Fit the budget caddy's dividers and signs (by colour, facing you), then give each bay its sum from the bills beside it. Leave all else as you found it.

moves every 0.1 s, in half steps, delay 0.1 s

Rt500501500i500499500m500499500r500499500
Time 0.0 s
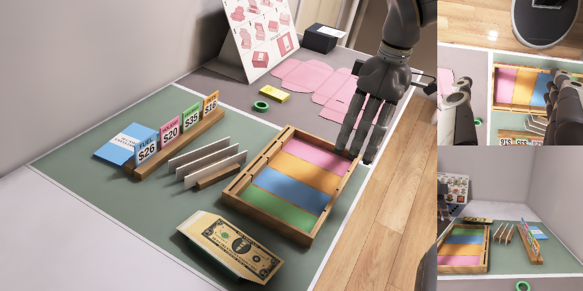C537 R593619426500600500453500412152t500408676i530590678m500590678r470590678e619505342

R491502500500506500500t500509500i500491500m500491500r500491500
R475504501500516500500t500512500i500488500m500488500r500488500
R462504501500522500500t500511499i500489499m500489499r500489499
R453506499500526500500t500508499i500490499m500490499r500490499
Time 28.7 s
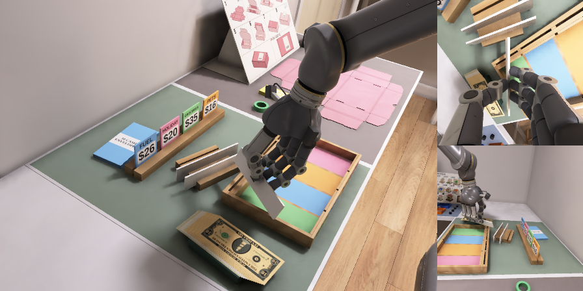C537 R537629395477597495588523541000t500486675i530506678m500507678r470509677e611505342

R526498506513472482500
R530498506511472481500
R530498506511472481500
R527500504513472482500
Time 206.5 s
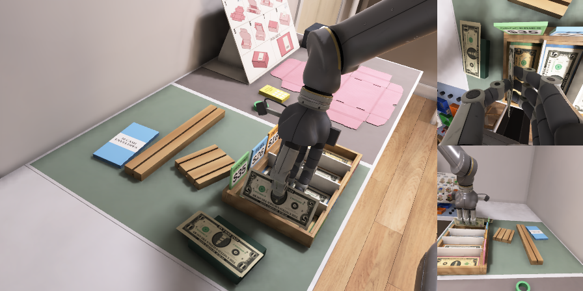C537 R544633388482595473551532580000t500490675i530511678m500512678r470511678e604507345

hold
hold
Rt500491501i500505500m500504500r500506500
Rt500480501i500513500m500514500r500514500
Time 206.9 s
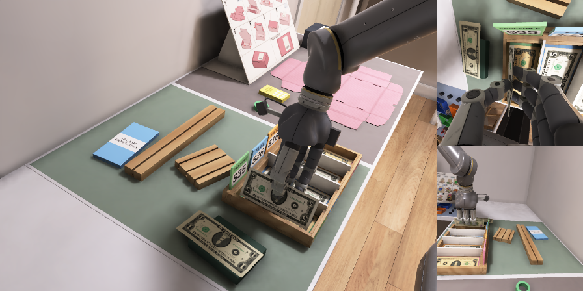C537 R544633389482595473551532580000t500489675i530512678m500512678r470511678e604507345

Rt500468501i500517500m500523500r500518500
Rt500470500i500525500m500528500r500526500
Rt500480500i500520500r500521500
Ri500515500r500515500
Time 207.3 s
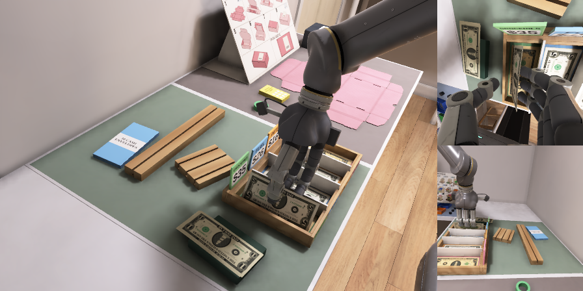C537 R544633389482595473551532580057t500459676i530535678m500539678r470536678e604507345

Rm500504500
hold
R498494499i500502500
R499476497
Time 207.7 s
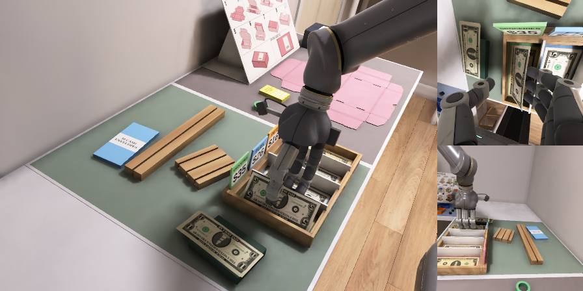C537 R544632388482595473551532580064t500456676i530542678m500543678r470542678e604507344

R491462491500502500500
R466472470497504501500
R442492449497504501500
R432506440497506501500
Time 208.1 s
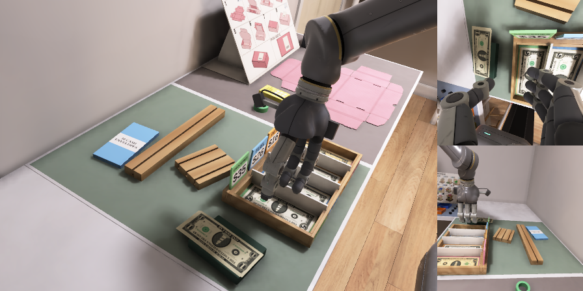C537 R537627382481594473553533578064t500455676i530542678m500543678r470542678e606506341

R431510437496508503500
R431514437496508505500
R428516438496508505500
R430518439496508505500
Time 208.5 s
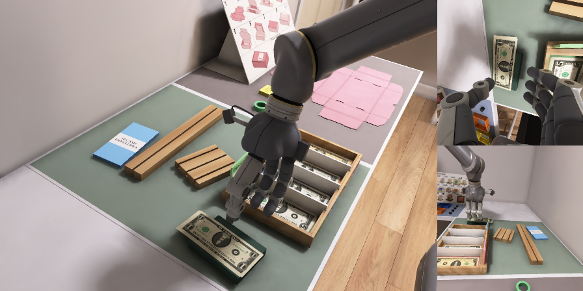C537 R521630368478593471557536574064t500455676i530542678m500543678r470542678e601507341

R433522441496508505500
R448526452
R465526467
R485516486499502502500
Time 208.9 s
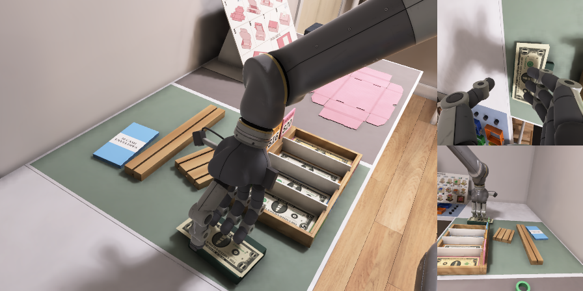C537 R510635358476592470559538571064t500455676i530542678m500543678r470542678e593509341

hold
hold
hold
R498506499
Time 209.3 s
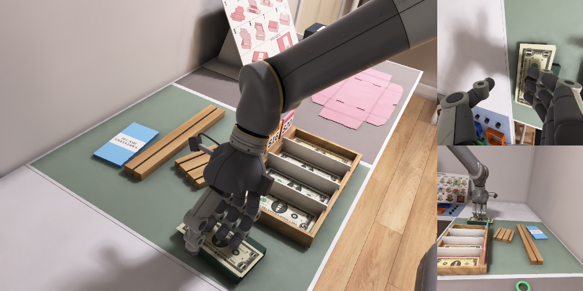C537 R509636357475592470559539571064t500455676i530542678m500543678r470542678e593509341

R496510498
R498508499
R504504502
R507502508
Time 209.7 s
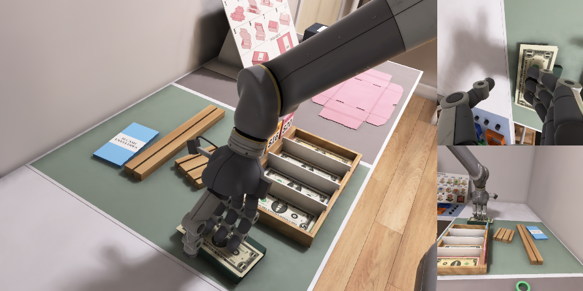C537 R509637357475592470559539571064t500455676i530542678m500543678r470542678e592509341

R511500514
R514500516
R514500516
R514500518
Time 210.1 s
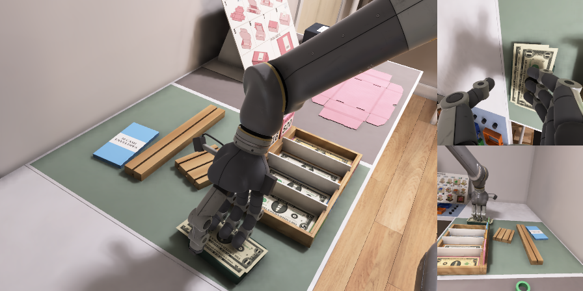C537 R512637360475592470559539570064t500455676i530542678m500542678r470542678e593509342

R514500518
R510494512
R505490504i500501500
R499492502
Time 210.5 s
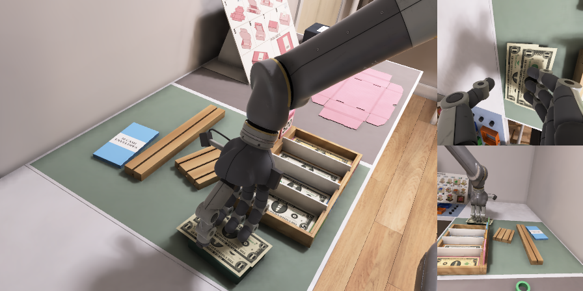C537 R514636363475592470559539571064t500455676i530542678m500542678r470542678e594509342

hold
R500500500
hold
R502498501t500496500i500504500m500504500r500504500
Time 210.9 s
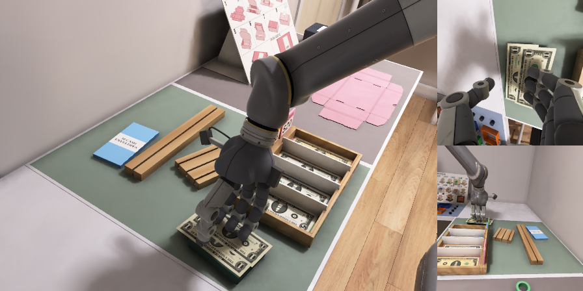C537 R514636363475592470559539571064t500455676i530543678m500542678r470542678e595509342

R509494509504500497500t500488500i500512500m500512500r500512500
R515492519507500495500
R518498522507500495500
R519508520507500495500
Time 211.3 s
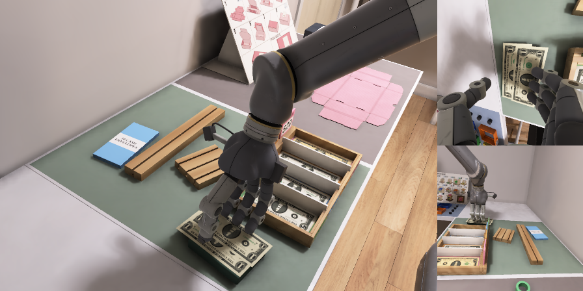C537 R517635366478594474560535572084t500445676i530553678m500553678r470553678e596508341

R516520517506500496500
R511526514504500497500
R507530508
R502526501501500498500
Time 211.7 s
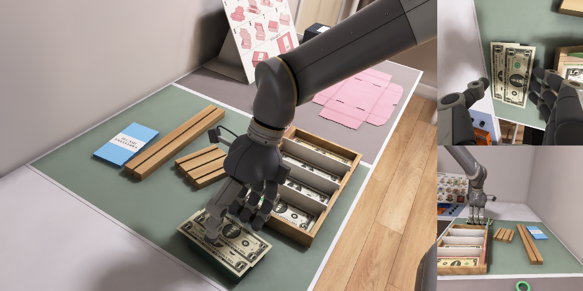C537 R519640369480595476561531573087t500444676i530554678m500554678r470554678e594509343

R492514489
R486506484
R490494488
R496484494
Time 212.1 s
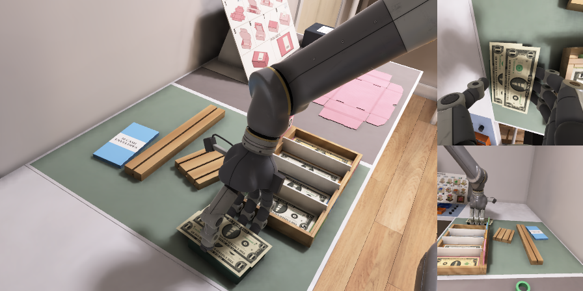C537 R517642367480595477561530573087t500444676i530554678m500554678r470554678e592510342

R496476494
R493472492
R488468488
R487470485
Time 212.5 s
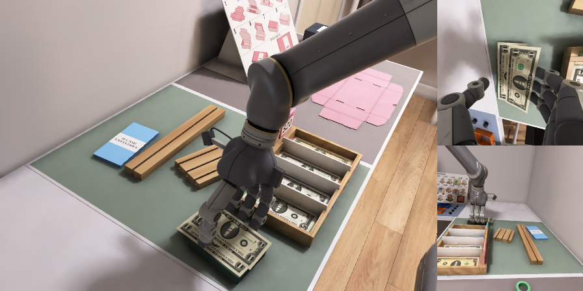C537 R516636365480595477561531573087t500444676i530554678m500554678r470554678e595508340

R492482489
hold
hold
hold
Rt500511500i500488500m500489500r500489500
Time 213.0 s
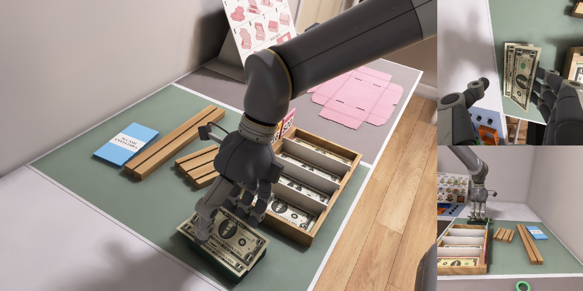C537 R515633364480595477561531573087t500444676i530554678m500554678r470554678e596508340

Rt500518501i500489501m500490501r500490501
Ri500493502m500490501r500493502
Rt500516501i500494502m500491501r500494502
Rt500516500i500493502m500490501r500493502
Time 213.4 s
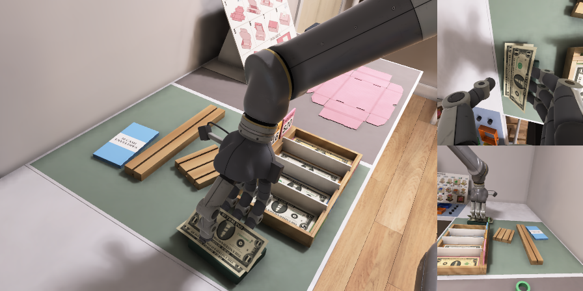C537 R515633364480595477561531573060t500460677i530545680m500543679r470545680e596508340

Rt500516500i500491501m500490500r500492501
Rt500516499i500490501m500490500r500491501
Rt500516498i500490500m500489499r500490500
Rt500517497i500489499m500490499r500490500
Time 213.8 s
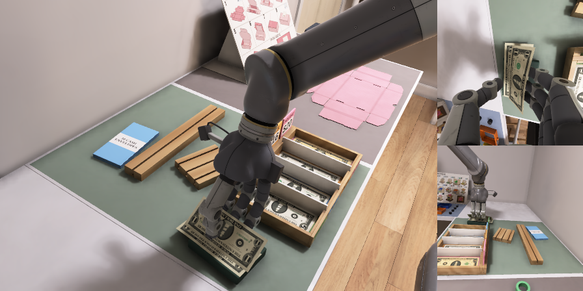C537 R515633364480595477561531573031t500478676i530534681m500531679r470535681e596508340

Rt500514497i500489499m500490499r500490499
Rt500509498i500489499m500490499r500490499
Rt500505499i500490499m500490499r500490499
Ri500490499m500490499r500490499
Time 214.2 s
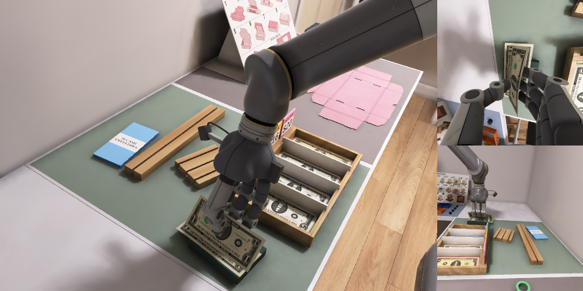C537 R515633364480595477561531573006t500490674i530522680m500520678r470523680e596508340

Ri500490498m500490498r500490499
Ri500492498m500490497r500490498
R500492500m500492498r500493499
R502466501i500497500
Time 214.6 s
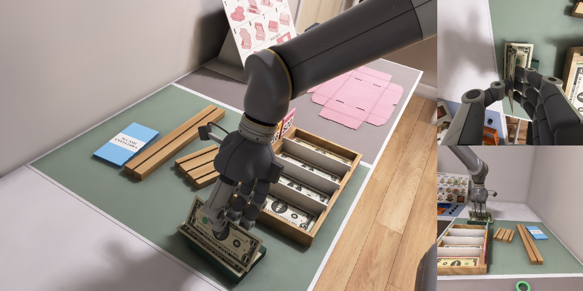C537 R515633364480595477561531573000t500491674i530512678m500513677r470512678e597508340

R507440508
R523426527500498500500
R538424545500496500500
R552436561498496499500
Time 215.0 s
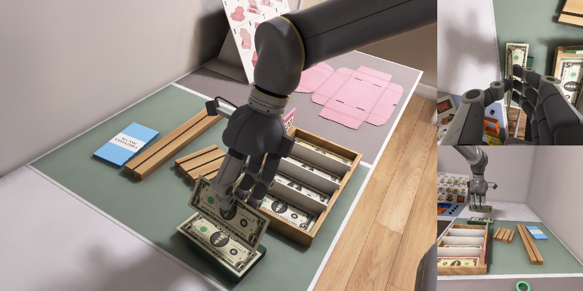C537 R520618369480595477560531574000t500490674i530511678m500513678r470511678e607506337

R561452570498494499500
R565464576
R568472580498496499500
R570478581498496499500
